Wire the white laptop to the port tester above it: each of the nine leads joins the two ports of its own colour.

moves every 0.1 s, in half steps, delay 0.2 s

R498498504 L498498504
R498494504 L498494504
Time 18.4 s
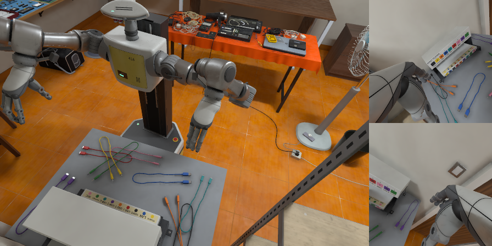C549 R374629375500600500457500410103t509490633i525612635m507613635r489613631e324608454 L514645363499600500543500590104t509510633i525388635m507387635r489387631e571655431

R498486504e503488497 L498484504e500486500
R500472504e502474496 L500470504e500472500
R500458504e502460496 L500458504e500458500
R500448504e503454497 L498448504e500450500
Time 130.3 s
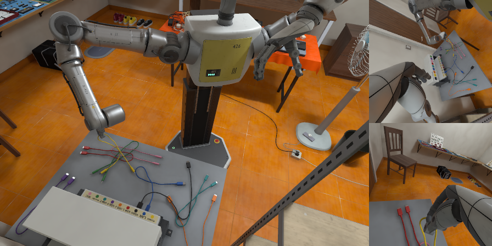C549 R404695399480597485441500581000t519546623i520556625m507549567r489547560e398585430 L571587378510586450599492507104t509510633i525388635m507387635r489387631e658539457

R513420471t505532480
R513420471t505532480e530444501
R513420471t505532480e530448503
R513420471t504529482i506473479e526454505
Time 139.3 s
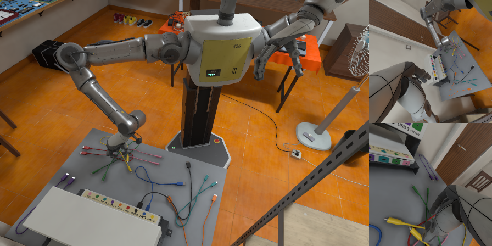C549 R428718382501600497407499463010t517532623i518569624m507547580r489543572e393615431 L571587378510586450599492507104t509510633i525388635m507387635r489387631e658539457

R520496485502478501500
hold
hold
hold
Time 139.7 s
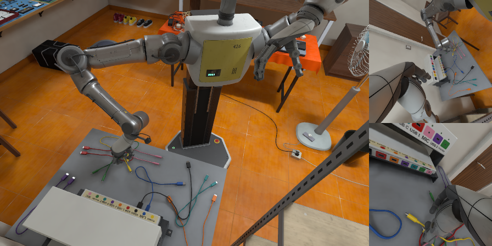C549 R434717376499600500419500442010t517532623i518569624m507547580r489543572e394617428 L571587378510586450599492507104t509510633i525388635m507387635r489387631e658539457

hold
R508512493500508500500
R516528485500514500500
R516542483500514500500
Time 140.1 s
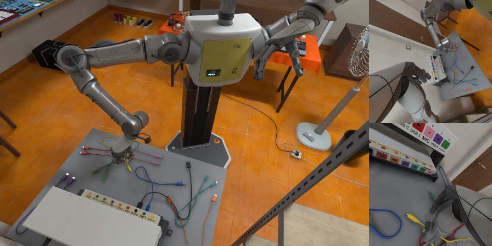C549 R434717376500600500419500442010t517532623i518569624m507547580r489543572e394617428 L571587378510586450599492507104t509510633i525388635m507387635r489387631e658539457

R513546486500510500500
R508540493500506500500
R504528500
R503512503
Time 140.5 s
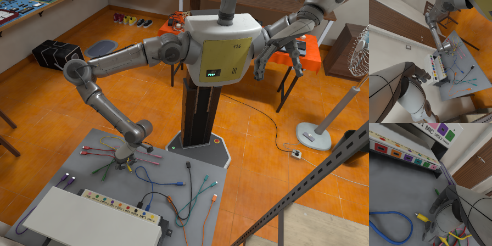C549 R437726373500600501414500449010t517532623i518569624m507547580r489543572e396629426 L571587378510586450599492507104t509510633i525388635m507387635r489387631e658539457

R503504503
hold
hold
hold
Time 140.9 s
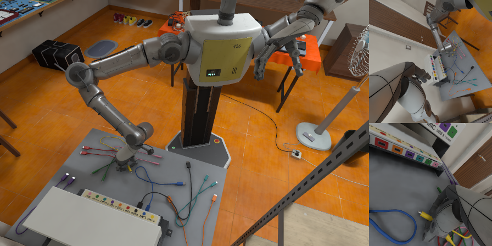C549 R437728373500600500413500450009t517532622i518569623m507547580r489543572e397633426 L571587378510586450599492507104t509510633i525388635m507387635r489387631e658539457

Rt500501500i500499501 Li499500500m500507500r500502500
Li496500500m499528494r499521500
Li493500500m499553474r499555485
Li493500500m500553452r500562458
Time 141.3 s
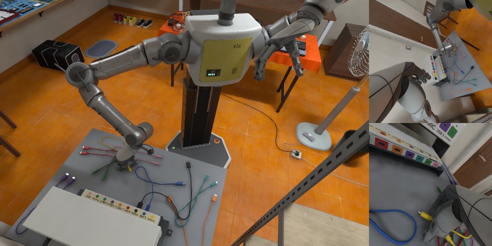C549 R437728373500600500413500450009t517532622i518569623m507547580r489543572e397633426 L571587378510586450599492507104t509510633i524387635m506393635r489389631e658539457

Lm501531459r501541445
Lr502513460
Lm501502492
Ri500500502 Lm500501494r500500494
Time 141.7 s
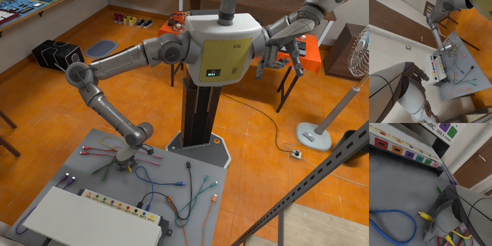C549 R437728373500600500413500450009t517533622i518569623m507547580r489543572e397633426 L571587378510586450599492507074t509510633i517388634m506452588r488457582e658539457

hold
Lr500500499
hold
hold
hold
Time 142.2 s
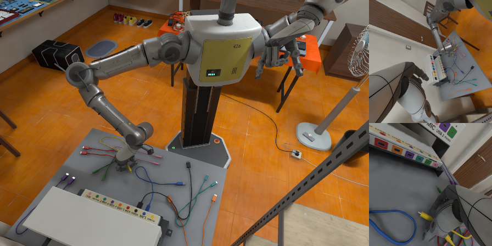C549 R437728373499600500413499450008t517533622i518568624m507547580r489543572e397633426 L571587378510586450599492507073t509510633i516388634m507453580r489457571e658539457

Rt500501500i500500501 L502498505t500498501i500502501
Rt500504500i500496500 L503494517497496503500t501494501i500509502
Rt501505500i501495500 L513486526492492507500t502491500i500512501
Rt501505500 L547480508488486512500t502490500i500512500
Rt501505500i500496501 L586476480485482513500t501493500i500510498
Rt501505500i500496501 L620480458483480514500i500509495
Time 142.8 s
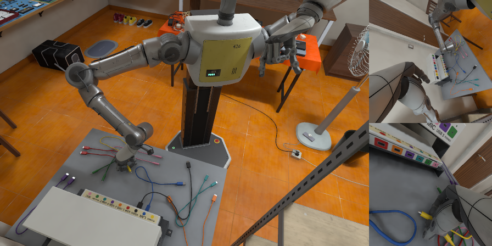C549 R437728372500600500413500450003t517537622i519565623m507547580r489543572e397633426 L572585381509585448599496511061t510504634i517399636m507453580r489457571e660539461

R504500502t500501500i499500500 L640484450482478516500t501498498i500509492
R503496503t500505498i501495498m500500499r500500498 L651490448482476516500t501495499i500509490
R501488503t501511495i502489494m500500496r500500497 L658498447482476516500t502492496i500509493
R501476503t501515493i503486492r500500497 L667508447481476513500t502490493i500510497
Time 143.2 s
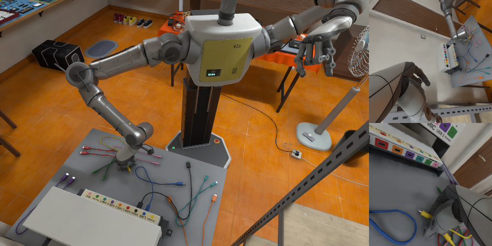C549 R437728373500600500413500450000t518539623i519564623m507547580r489543572e397633426 L597582372508579439596509525047t511496634i517413628m507453580r489457571e673548471

R502466501500502500500t501514494i503487493m500500497r500500497 L672518451483476512500t503490491i501510500
R508456502500512500500t501514495i502487494m500500497r500500497 L672528460483476512500t502490492i500505500
R517452501500526500500t501514495m500500497r500500497 L667538471484476510500t502490496i501505500
R533456500500546500500t501514495m500500497r500501497 L657548488487476509500t501492499i500504500
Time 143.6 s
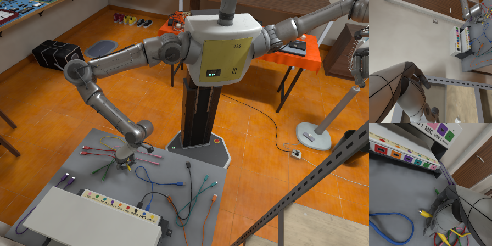C549 R437723373500600500413500451000t518541621i520562622m507547576r489543567e396630425 L631584360511573432589523539028t514483625i517425624m507453580r489457571e685563480

R546466497500564500500t501514494m500500497r500501497 L646558503489476510500t501494500
R550470497502572501500t501514494i503486493m500500497r500501497e542560431 L637570512489478510500t501495500i500502500
R552470497502574501500t501514494m500500497r500501497e547534416 L630582520489478510500t501496500e516558551
R553468496502574501500t501514495m500501497e546500409 L620592526491478511500t500498499i500502499
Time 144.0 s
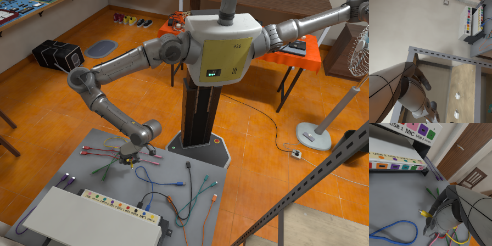C549 R445715372501600500401501485000t518541622i519562623m507547572r489544563e399636420 L663594358516567428580534550016t516474623i518429624m507453580r489457571e691577489

R553468496502574501500t501514495r500501498e545482411 L611600531491480509500t500494498i501507497m500500498r500500498
R551468495502576501500t501514495r500501499e543476421 L599610534492482507500t500498500i500501500m500499500r500500499e504548539
R550468497502576501500t501514494m500501499e537480438 L586616537494482508500i500498501m500500501r500500501e505554533
R550468497500576500500t501514494r500501500e532478449 L572626540495482511500r500500501e504558530
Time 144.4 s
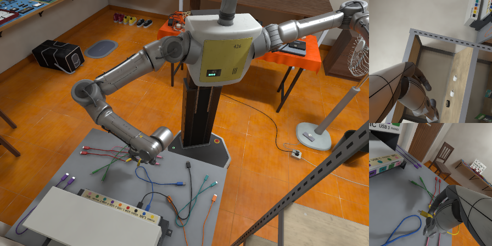C549 R455709371500600499407500536000t518541622i520562623m507548568r489546560e408638403 L687614363522564426569544558009t517469621i518433622m507453579r489456570e694588500

R552468497501576498500t501514494e526472457 L560632543497484512500e503566523
R550470497501576498500t501514495e521468463 L544638542498486510500
R550470497501576498500t501514495e516462470 L527642541498488510500
R550468497501576498500t501514495e511456476 L508644541498490510500
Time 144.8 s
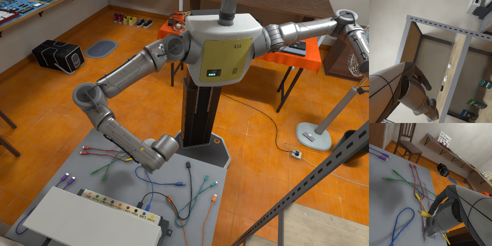C549 R466702370500600499438500579000t518541622i520562623m507549567r489547560e415633392 L702641371525563427558551564011t516469622i518430624m507453580r489457571e695601508

R550468497501576498500t501514494e503468488 L492646541498490510500
R550468497501576498500t501514494 L474642537498492510500
R548470496501576498500t501514494 L458642534499494513500
R548470496499576497500t501514494 L443638529499496513500
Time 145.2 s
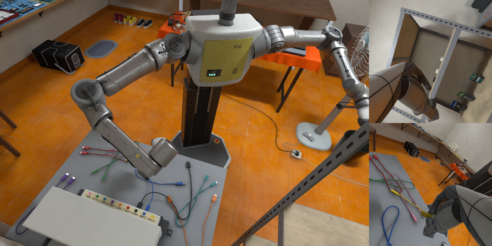C549 R477696369499600500487500599000t518541622i521562623m507549567r489547560e417625387 L704672378526564428549556567011t516469622i518430624m507453580r489457571e693624514

R549470498499576497500t501514494 L428632527497498512500
R550470497499576497500t501514495 L415622523495498511500
R550468497501576498500t501514495 L403616519497500512500e401638519
R550468497501576498500t501514495 L390604514497502512500e391624512
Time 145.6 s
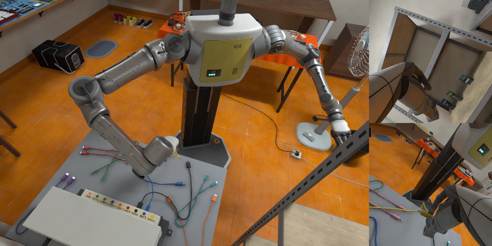C549 R487690368499600500539501592000t518541622i521562623m507549567r489547560e415624390 L691700384523564427542561567011t516469622i518430624m507453580r489457571e682652519

R550470497499576497500t501514494 L383594510494502513500e374620506
R550470497499576497500 L372584505492502512500
R549468498499576497500 L367572503492504512500
R550468497499576497500 L359558499492504514500
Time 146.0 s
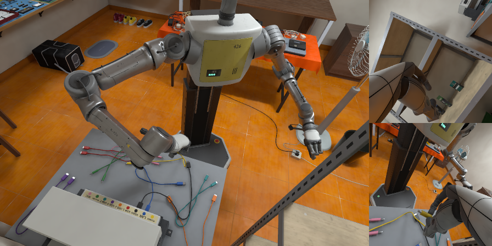C549 R498683367499600500580501559000t518541622i521562623m507549567r489547560e411621394 L668722386517563424537567564011t516469622i518430624m507453580r489457571e658680523

R552468497499576497500 L356546498492506514500e371556494
R552468497499574497500 L351532493490506513500e376542492
R547470497499568497500 L351522493488506512500e384532489
R538476498497552497500 L348508490487506514500e409520491
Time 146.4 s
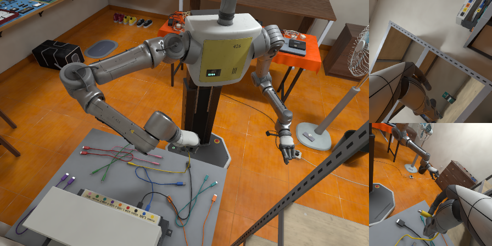C549 R508677367499600501599501511000t518541622i521562623m507549567r489547560e409615397 L638733385510559420533574559011t516469622i518430624m507453580r489457571e629696522

R526484501496534498500 L350498491487506514500e414512491
R514490502498518499500 L350484491485508513500e408508491
L352474492483508512500e410504490
L355462491483506512500e413498489
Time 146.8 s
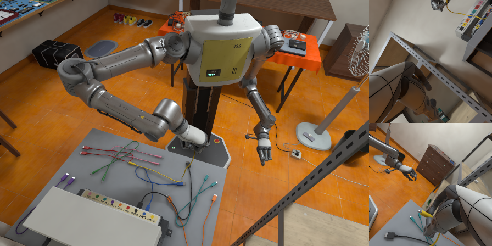C549 R515673366500600500597500478000t518541622i521562623m507549567r489547560e410610395 L607734382502552415528582550011t516469622i518430624m507453580r489457571e607701520

L357454491483506514500e428496489
L361442491481506513500e458498490
L375440495481506513500e483502488
L423458500e497502492
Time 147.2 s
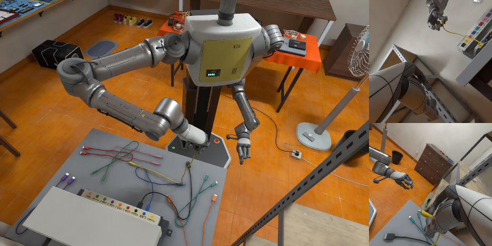C549 R515673366500600500597500476000t518541622i521562623m507549567r489547560e410609395 L576725379495541409522589539011t516469622i518430624m507453580r489457571e588701518

L472484503
hold
hold
hold
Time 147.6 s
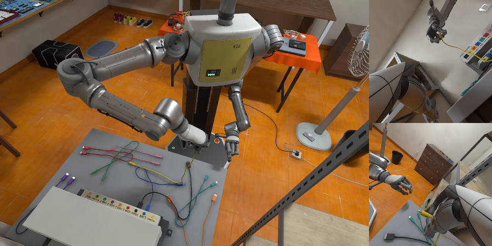C549 R515673366500600500597500477000t518541622i521562623m507549567r489547560e410609394 L562718379492535407519593533011t516469622i518430624m507453580r489457571e585701517

hold
hold
R501500503 L502500501
hold
hold
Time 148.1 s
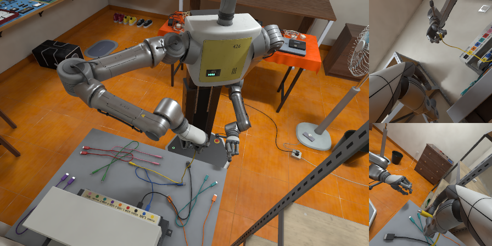C549 R515673366500600500597500477000t518541622i521562623m507549567r489547560e410609395 L562718379491535407519593533011t516469622i518430624m507453580r489457571e585701517

R503498503
hold
L472480505494502504500e495500498
L420446507487502509500e484500493
L387420506482502511500e476500485
L413432502485502509500e482502483
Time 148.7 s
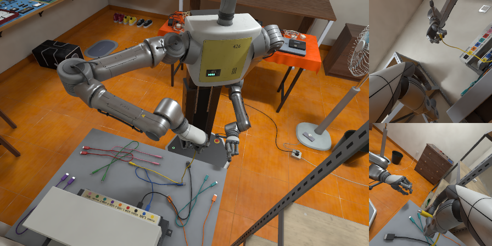C549 R515673366500600500597500477000t518541622i521562623m507549567r489547560e410609394 L560717379491533406519593531011t516469622i518430624m507453580r489457571e585701517

L462464500491502505500e492502488
Le502504495
hold
hold
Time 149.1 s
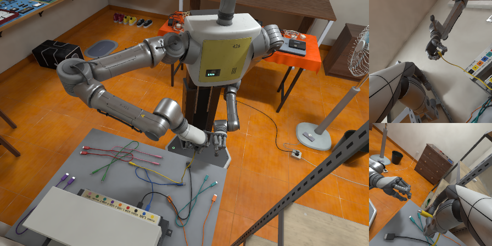C549 R515673366500600500597500477000t518541622i521562623m507549567r489547560e410609394 L543704379488524404513597522011t516469622i518430624m507453580r489457571e581701514

hold
hold
R501498503 L502470505
L505440509e518500508
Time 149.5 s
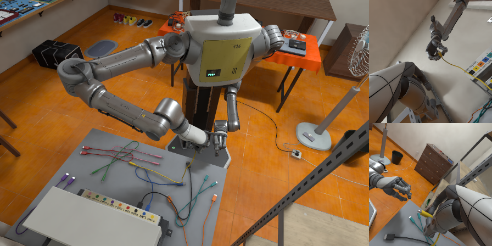C549 R515673366500600500597500477000t518541622i521562623m507549567r489547560e410609394 L543704379488523404513597522011t516469622i518430624m507453580r489457571e582701514

L504426511e524500509
L504426511
L504426511
L504430511e506500507
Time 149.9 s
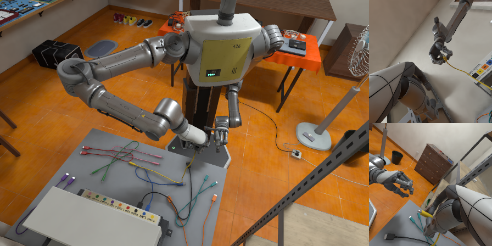C549 R515673366500600500597500477000t518541622i521562623m507549567r489547560e410609394 L544695380488524404513597522011t516469622i518430624m507453580r489457571e585701516

L503454508
hold
hold
hold
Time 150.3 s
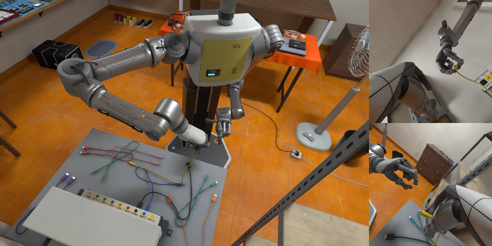C549 R515673366500600500597500477000t518541622i521562623m507549567r489547560e410609394 L544682381488524404513597522011t516469622i518430624m507453580r489457571e587701517

hold
L496500500500502500500
L483504499502506501500
L467512496506510501500e504508482
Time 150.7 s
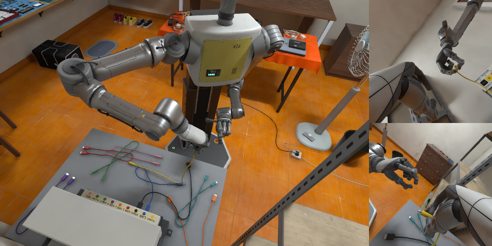C549 R515673366500600500597500477000t518541622i521562623m507549567r489547560e410609394 L544682381488524404513597522011t516469622i518430624m507453580r489457571e587701517

L452520494509514500500e505510474
L441524490511516501500e513516462
L435528488513518501500e522518453
L436528486513516501500e525520445
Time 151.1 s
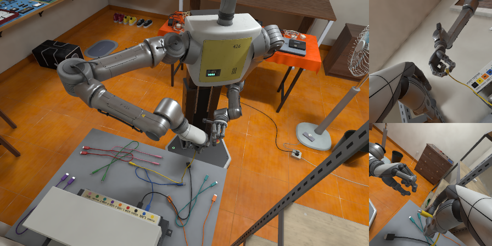C549 R515673366500600500597500477000t518541622i521562623m507549567r489547560e410609394 L536685380480527406515596525011t516469622i518430624m507453580r489457571e587702514

L445522486511510501500e527520442
L456518486507502499500e527518440
Rt504514495 L466510487503496499500e524514443
Rt504514495 L478500490497488501500e517512448
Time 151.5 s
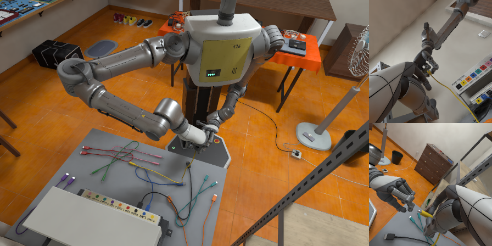C549 R515673366500600500597500477000t518541622i521562623m507549567r489547560e410609394 L523691376472535411517594531011t516469622i518430624m507453580r489457571e590706504

Rt504514494 L489486495490484502500e508508458
Rt504514494 L495468502482482505500e500506467
Rt504514494 L497452512474484508500e495504472
Rt504513494 L495442520471486511500e495502473
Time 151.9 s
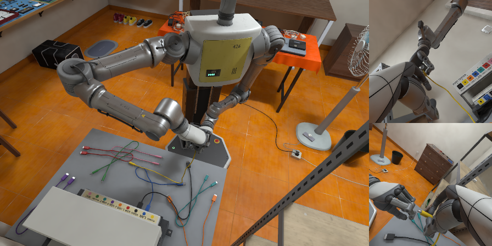C549 R515673366500600500597500477000t518541622i520562623m507549567r489547560e410609394 L519690374479531407513595528011t516469622i518430624m507453580r489457571e594708494

Rt504513494 L495438524470492513500e496500476
Rt504513495 L495442526473496512500e496502480
Rt504513495 L495454524476498509500e497502483
Rt504513495 L497468521484498506500
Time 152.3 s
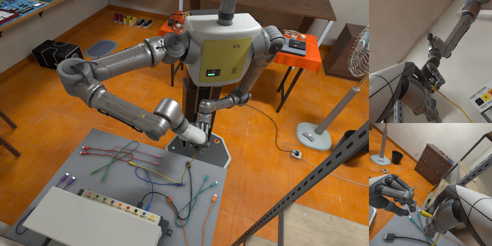C549 R515673366500600500597500477000t518541622i520562623m507549567r489547560e410609394 L518678378485510402504599510011t516469622i518430624m507453580r489457571e593709489

Rt504513495 L499484511492498503500
Rt504513495
Rt504513495
Rt504514494
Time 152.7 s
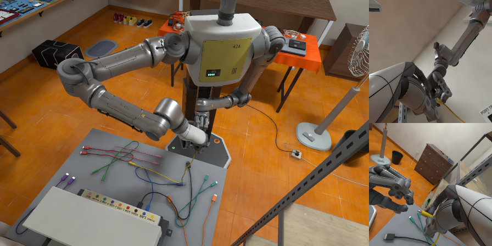C549 R515673366500600500597500477000t518541622i520562623m507549567r489547560e410609394 L517672381486501401500600501011t516469622i518430624m507453580r489457571e593709488

Rt505514494
Rt505513494 L501500489497498501500
Rt505513495 L495502467493496501500e504502438
Rt505513495 L495504454491496500500e511502415
Rt505513495 L497502459e508500429
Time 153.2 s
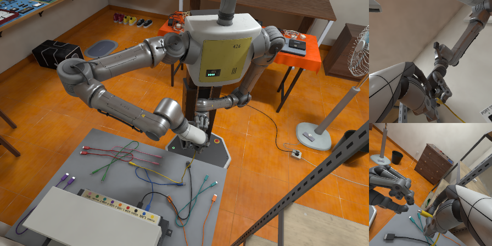C549 R515673366500600500597500477000t518541622i520562623m507549567r489547560e410609394 L517672380486500401500600500011t516469622i518430624m507453580r489457571e593709486

Rt505513495 L499498473e503498455
Rt505513494 L499496484e504498467
Rt505513494 L500496491e503498475
Rt505513495 Le501500487
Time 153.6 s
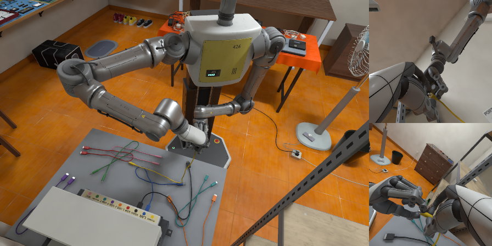C549 R515673366500600500597500477000t518541622i520562623m507549567r489547560e410609394 L516672371488496401500600496011t516469622i518430624m507453580r489457571e595709472

Rt505513495
Rt505513495
Rt505513495
Rt505513495
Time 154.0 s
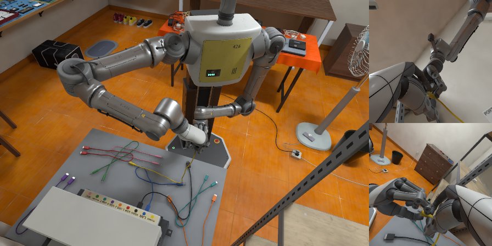C549 R515673366500600500597500477000t518541622i520562623m507549567r489547560e410609395 L516672370488496401500600496011t516469622i518430624m507453580r489457571e596709469

Rt505513494
Rt505513494
Rt505513495 L503498503
Rt505513495
Rt505513495
Rt505513495 L501498503
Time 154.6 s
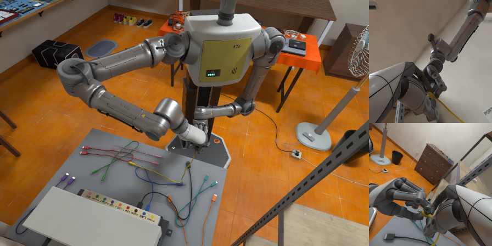C549 R515673366500600500597500477000t518541622i520562623m507549567r489547560e410609395 L516672370488496401500600496011t516469622i518430624m507453580r489457571e596709470

Rt505513495i501486492 Lt500498500i500502500
Rt505513494 Lt501495500i500505500
Rt505514495i502486493 Lt501495500i500505500
Rt506514495 Lt501495500i501505500
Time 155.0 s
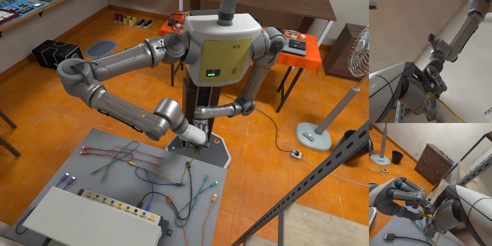C549 R515673366500600500597500477000t518541622i519562623m507549567r489547560e410609395 L516672370488496401500600496010t517468622i518430624m507453580r489457571e596709470

Rt506513495 Lt501495500i501506500
Rt506514494 Lt501495500i501506500
Rt506514494 Lt501495500i500506500
Rt506514495 Lt500498499i500502498
